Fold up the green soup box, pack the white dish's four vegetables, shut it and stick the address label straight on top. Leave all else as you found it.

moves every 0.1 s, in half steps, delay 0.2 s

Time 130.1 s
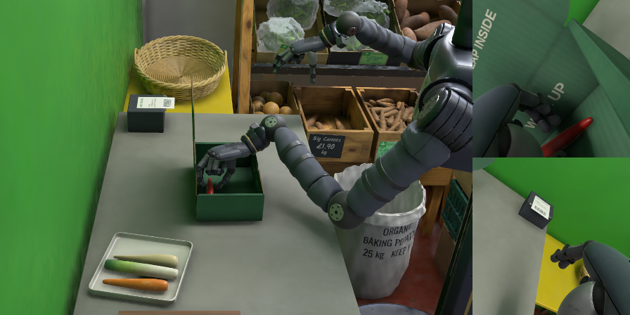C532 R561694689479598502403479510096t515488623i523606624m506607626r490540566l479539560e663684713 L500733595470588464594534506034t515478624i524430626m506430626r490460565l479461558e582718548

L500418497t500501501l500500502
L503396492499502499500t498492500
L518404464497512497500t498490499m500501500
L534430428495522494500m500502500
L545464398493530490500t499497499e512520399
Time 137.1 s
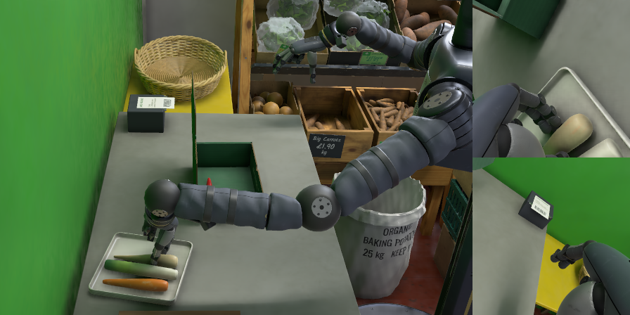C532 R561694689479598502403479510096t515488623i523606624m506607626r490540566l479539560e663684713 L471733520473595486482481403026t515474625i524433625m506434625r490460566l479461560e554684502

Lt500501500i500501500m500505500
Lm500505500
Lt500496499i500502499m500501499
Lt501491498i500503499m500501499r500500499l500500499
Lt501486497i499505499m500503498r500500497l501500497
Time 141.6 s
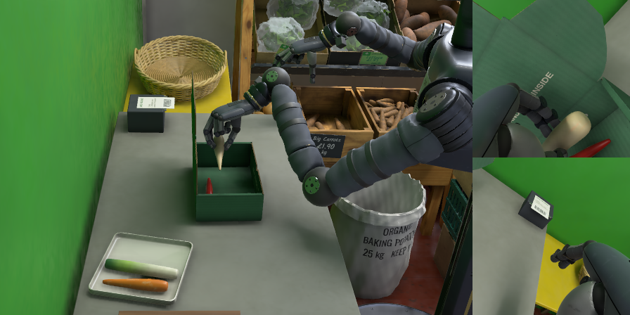C532 R561694689479598502403479510096t515488623i523606624m506607626r490540566l479539560e663685713 L504708604482595474598520506019t515471625i524437626m506439625r490457556l478459551e566705553

hold
hold
hold
hold
hold
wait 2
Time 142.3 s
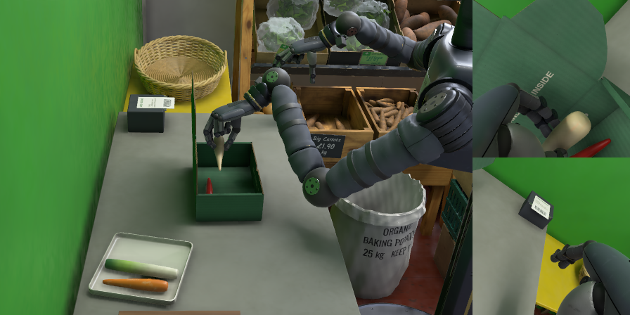C532 R561694689479598502403479510096t515488623i523606624m506607626r490540566l479539560e663685713 L504709604482595474598520506019t515471625i524437626m506439625r490457556l478459551e566705553

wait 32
L496524501
L493550501500498500500
L494568500500496500500
L494576500e519520485
L497574500e518518484
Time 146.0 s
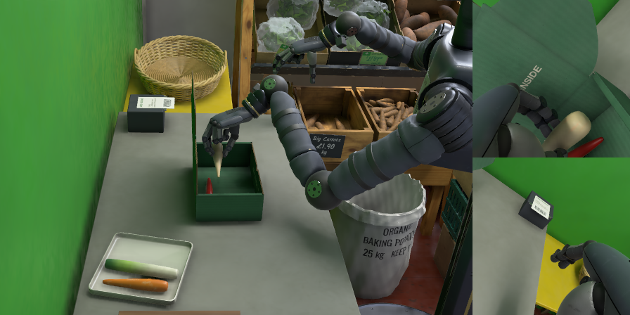C532 R561694689479598502403479510096t515488623i523606624m506607626r490540566l479539560e663685713 L503718604482595474598520507019t515471625i524437626m506439625r490457556l478459551e569708552

L500566500
L501550499
L501534499
L500516500
hold
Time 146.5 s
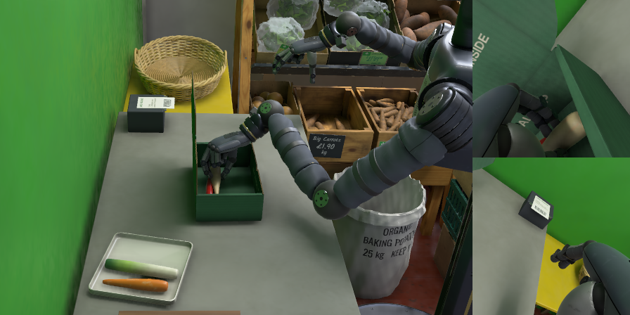C532 R561694689479598502403479510096t515488623i523606624m506607626r490540566l479539560e663684713 L503734605482595474598521507019t515471625i524437625m506439625r490457556l478459551e573712549

L500504500500500500500
hold
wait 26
Lt501494499i500503499m500503499
Lt500499500i500501500m500501500
Lt500502500i500498500m500498500
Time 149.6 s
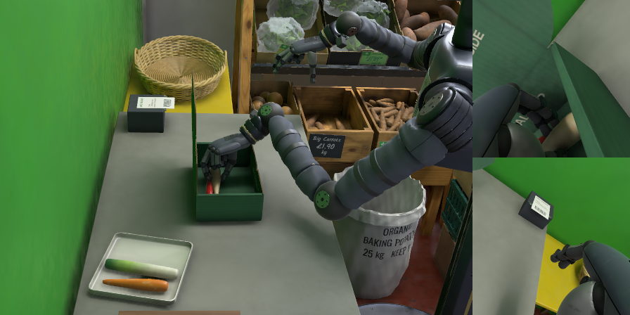C532 R561694689479598502403479510096t515488623i523606624m506607626r490540566l479539560e663684713 L503734605482595474597521507019t514472625i524437625m506439625r490457556l478459551e573712549

Lt500503500i500497500m500497500
Lt500503500i500496500m500496500
Lt501508500i500492500m500491500r500501502l500501501
Lt501509500r500503503l501503503
Li500496500r500502506l500502505
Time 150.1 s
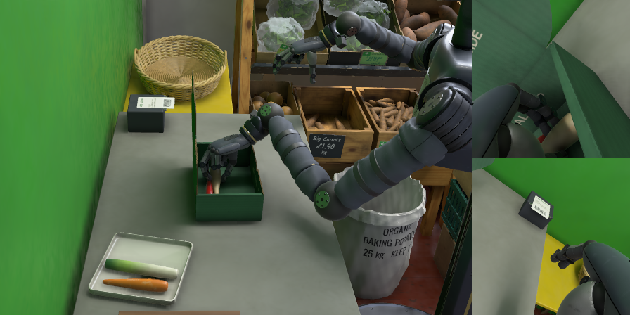C532 R561694689479598502403479510096t515488623i523606624m506607626r490540566l479539560e663684713 L503734605482595474598521507030t514475624i524430626m507431625r490458557l478459552e573712549

Lt502508500r500501504
Lr500500503l500500502
Lr500500502l501500502
Lr500500502
L501488499t503504501r500500502
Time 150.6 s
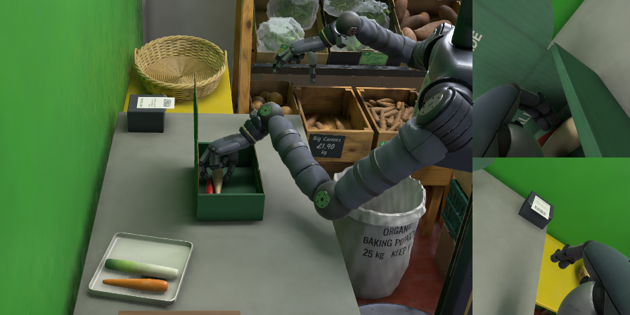C532 R561694689479598502403479510096t515488623i523606624m506607626r490540566l479539560e663684713 L503734605482595474598521507038t514480624i524428626m507428625r490460563l479461557e573712549

L501462499r500500502l500500502
L499430499t500498500r500500502
L500404497t499495500r500500502
L509400478497510500500l500500501e468478486
L522418444494526497500t499497500
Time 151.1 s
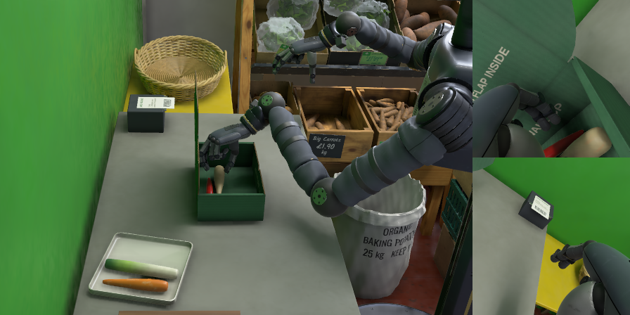C532 R561694689479598502403479510096t515488623i523606624m506607626r490540566l479539560e663684713 L503720604482595474598521507039t516482624i524428626m507428625r490460565l479461559e569709551

L532448411493540495500
L540476390490548495500
L543494381489552494500
L543496381489554494500e536502341
L543496381490554495500e546484335
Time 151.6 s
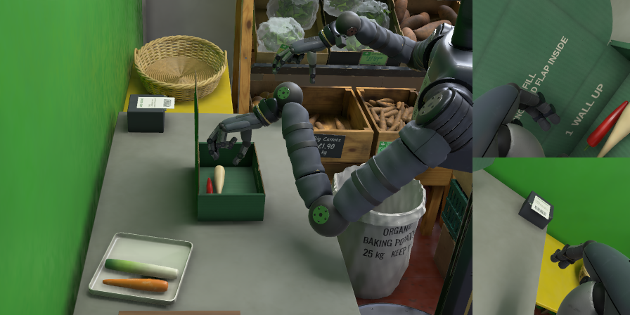C532 R561694689479598502403479510096t515488623i523606624m506607626r490540566l479539560e663685713 L512708578475594476592516465036t515479624i524428626m507428625r490460566l478461560e569711524

L543496381490552495500
L541496380489552494500
L540496378489554494500
L526496381489556494500e593402351
L500496385488560492500e579400388
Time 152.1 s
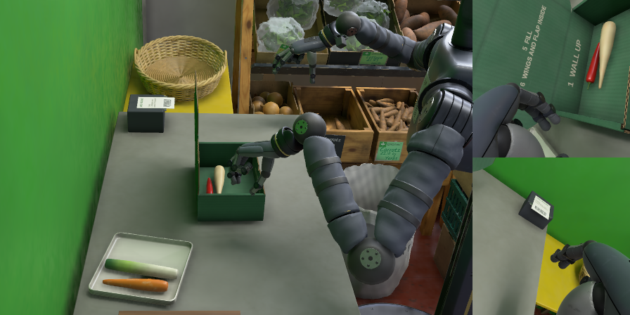C532 R561694689479598502403479510096t515488623i523606624m506607626r490540566l479539560e663685713 L522706549468593480568508427036t515479624i524428626m507428625r490460566l478461560e587700478

L460496401490558493500
L419496422492550494500
L395498442492542497500e437462506
L388498456493536498500e419494534
L389500466494534497500e410514556
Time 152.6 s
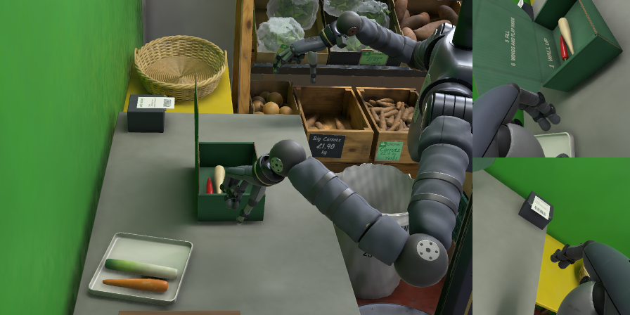C532 R561694689479598502403479510096t515488623i523606624m506607626r490540566l479539560e663684713 L508705525465593488526498403036t515479624i524428626m507428625r490460566l478461560e590680463

L388500467494534497500
L387500469493532498500
L398504472493528498500
L409508475493526498500
L426526479494522500500
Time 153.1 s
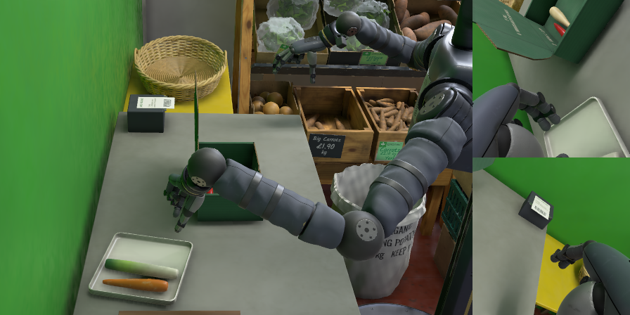C532 R561694689479598502403479510096t515488623i523606624m506607626r490540566l479539560e663684713 L479706516465594495495493400036t515479624i524428626m507428625r490460566l478461560e564680482

L443552482496516501500
L465568489496510501500
L487570495
L499550496
L501522499
